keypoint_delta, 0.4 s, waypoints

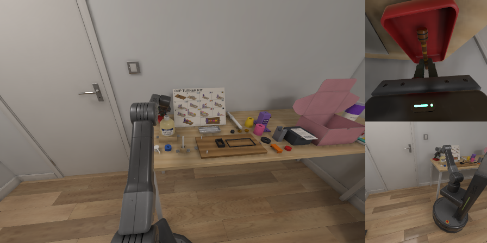R -179 495 941, -25 78 57, -91 0 -41, 10. Head -34 31. Camera 1319, 0 52 86, 100 0 0

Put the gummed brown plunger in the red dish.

R506512488493496502501496506
